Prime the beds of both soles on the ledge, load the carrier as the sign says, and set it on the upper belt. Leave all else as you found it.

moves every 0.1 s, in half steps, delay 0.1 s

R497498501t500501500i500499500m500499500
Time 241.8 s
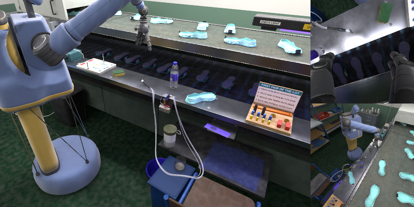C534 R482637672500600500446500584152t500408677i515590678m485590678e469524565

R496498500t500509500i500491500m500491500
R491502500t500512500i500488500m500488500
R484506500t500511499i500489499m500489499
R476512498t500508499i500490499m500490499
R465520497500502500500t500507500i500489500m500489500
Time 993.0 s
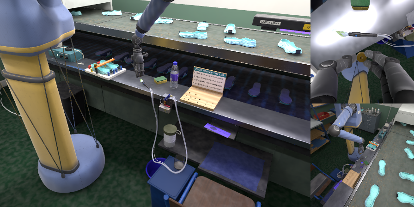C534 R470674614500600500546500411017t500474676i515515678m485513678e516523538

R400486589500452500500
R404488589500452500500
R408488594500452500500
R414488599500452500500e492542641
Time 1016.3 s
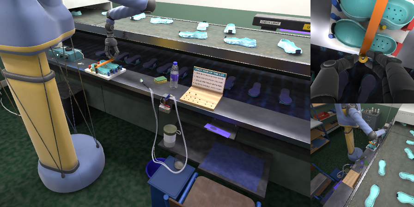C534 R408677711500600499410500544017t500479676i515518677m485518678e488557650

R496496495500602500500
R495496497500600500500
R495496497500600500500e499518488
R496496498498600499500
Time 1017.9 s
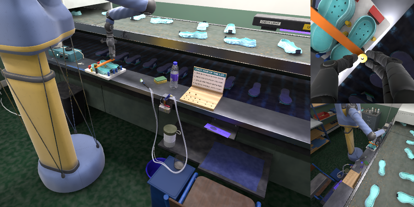C534 R407676710500600501486499599021t500476676i515520677m485520678e488559649

R500492500500400500500
R501496498500398500500t500500499
R500496500500400500500i500501500m500502500e501476510
R500498500500400500500t500499500i500502500
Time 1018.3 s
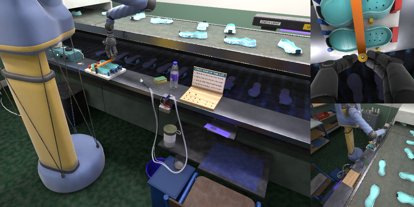C534 R408676711499600500423500564024t500475676i515522677m485522678e489554651

R497496501501400498500m500502500
R497498501501400498500i500502501e501476512
R497498501500400500500
R496496503500398500500
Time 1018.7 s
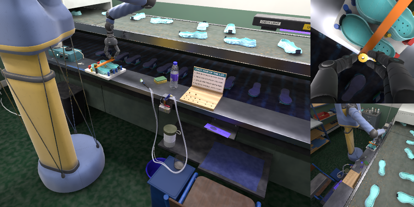C534 R408676711500600500400500496027t500475676i515524678m485524678e488549654

R497496501500400500500e498476512
R497496501502400501500
R497496501502404501500
R496498498500408500500
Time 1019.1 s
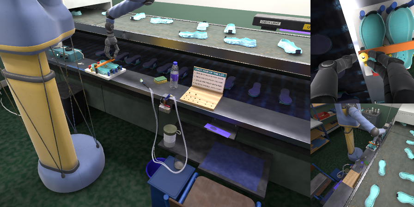C534 R408676711500600500428499430027t500475676i515524678m485524678e488544657

R496496500501408498500
R496498498501406498500
R496498500500402500500
R496498500500400500500
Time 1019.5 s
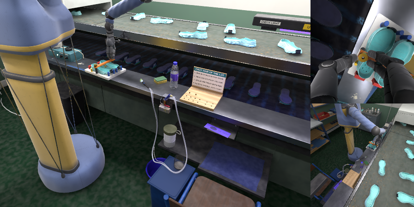C534 R407676712500600500489500401027t500475676i515524678m485524678e486540659

R495496497500400500500
R496496495500400500500
R496496498502400501500e496472512
R497498496502400501500
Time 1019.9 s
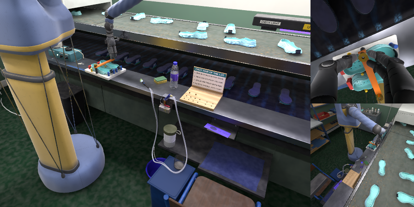C534 R407676712500600500558499419027t500475676i515524678m485524678e485536662

R496498498500400500500
R497498496500400500500
R496498498500398500500e491468516
R498500495500398500500
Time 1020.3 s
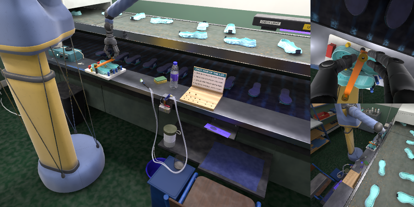C534 R407676711500600500598500479027t500475676i515524678m485524678e483530666

R497500496500400500500
R499500497500410500500
R499498497502446501500
R499498497500480500500
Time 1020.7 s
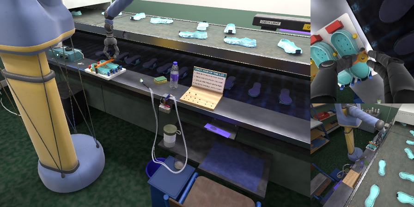C534 R407676711500600500589500545027t500475676i515524678m485524678e480524669

hold
hold
R496498500500514500500t500504501i500494500m500496501
R494498499502532501500e506506494
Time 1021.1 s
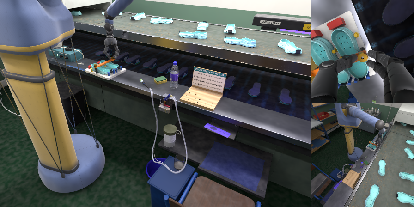C534 R407676711500600500588500547027t500475676i515524678m485524678e480523670

R496498500500560500500t500504500i500494500m500495500
R497496501500586500500t500501500i500499500m500494500
R497498501500598500500t500503499i500498499m500496499
R497498501500600500500t500506498i500496498m500495498
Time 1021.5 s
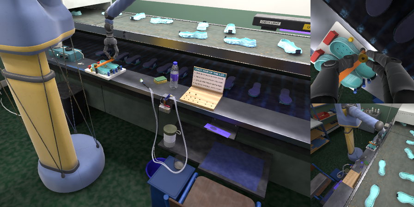C534 R407676711500600500600500500020t500478677i515520679m485520679e482526668

R497496501500600500500t500509497i500494498m500495498
R497496501500600500500i500494498m500494497e509528484
R499496502498600499500i500493498m500493497
R497496501498602499500t500508497
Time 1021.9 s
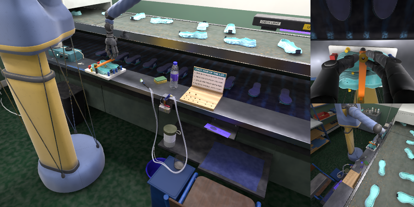C534 R407677712500600500574500433017t500480676i515519678m485519678e484533664

R500496500501602498500
R498496499501600498500e509524484
R498496499500600500500
R498496499500600500500
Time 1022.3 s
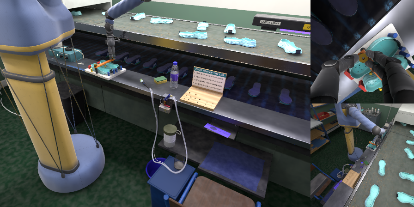C534 R407677712500600500510500401016t500480676i515519678m485519678e486539660

R498496499500600500500
R498496499500602500500e507524483
R498496499498602499500
R496496498498600499500
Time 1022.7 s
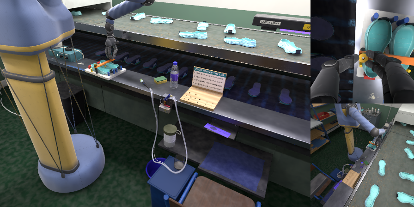C534 R408677712500600500440500420016t500480676i515519678m485519678e487545657

R496496498500600500500e507522483
R496496498500602500500
R496496498500600500500
R496496498500600500500
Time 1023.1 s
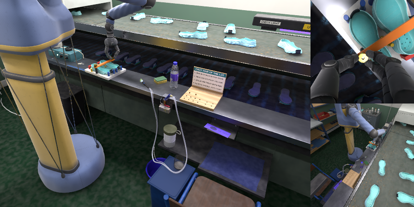C534 R408677711500600499402500481016t500479676i515518678m485518678e488550654

R496496498500600500500e504522484
R496494498500600500500
R494496499500600500500
R494496499500602500500e502518488
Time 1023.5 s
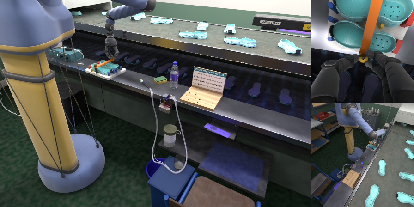C534 R408677711500600500414500551016t500479676i515518678m485518678e488555651

R494494499500602500500i500495498m500495499
R494494499500600500500
R494496499500600500500
R494496499500600500500e499520488
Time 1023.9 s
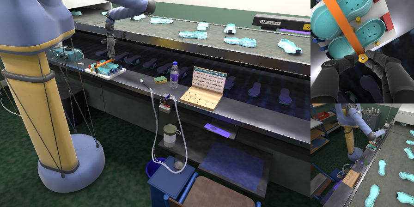C534 R407677710500600500471500596016t500479677i515518678m485518678e488559649

R496494500500582500500
R496494500500544500500
hold
hold
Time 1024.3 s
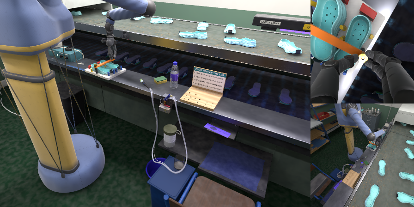C534 R407677710500600500518500598016t500479677i515518678m485518678e488563647

R496494500500488500500t500507498i500496499m500496499e504478509
R497492501500472500500t500503499i500498499m500499499e504460518
R497492501501442498500t500499500i500501500m500501500e504460518
R497492501503414499500t500498500i500502500m500502500e505466512
